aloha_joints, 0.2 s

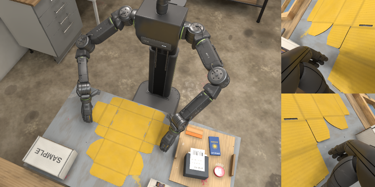R joints 60 45 -74 77 64 -51 7, 604 -252 895, -10 -11 -99, 90 42 -14, 81, tips 13 -10 103, 18 89 104, 3 90 105, -11 90 102, -24 88 86. L joints 89 42 -123 78 84 -30 18, 603 251 897, -11 11 -99, -90 41 14, 81, tips 13 10 103, 18 -89 104, 3 -90 105, -11 -90 102, -24 -88 86. Torso joints 801. Base. Camera 1042 275 2109, -49 -20 -85, -37 93 -1
[1.559, 0.730, -2.147, 1.354, 1.463, -0.517, 0.314, 1.00, 0.013, 0.010, 0.103, 0.018, -0.089, 0.104, 0.003, -0.090, 0.105, -0.011, -0.090, 0.102, -0.024, -0.088, 0.086, 1.046, 0.784, -1.297, 1.343, 1.118, -0.887, 0.128, 1.00, 0.013, -0.010, 0.103, 0.018, 0.089, 0.104, 0.003, 0.090, 0.105, -0.011, 0.090, 0.102, -0.024, 0.088, 0.086, 0.801, 0.000, 0.000, 0.000]

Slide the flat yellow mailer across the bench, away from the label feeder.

[1.515, 0.750, -2.069, 1.354, 1.424, -0.556, 0.304, 1.00, 0.013, 0.010, 0.103, 0.018, -0.089, 0.104, 0.003, -0.090, 0.105, -0.011, -0.090, 0.102, -0.024, -0.088, 0.086, 1.046, 0.784, -1.297, 1.343, 1.117, -0.887, 0.129, 1.00, 0.013, -0.010, 0.103, 0.018, 0.089, 0.104, 0.003, 0.090, 0.105, -0.011, 0.090, 0.102, -0.024, 0.088, 0.086, 0.801, 0.000, 0.000, 0.000]
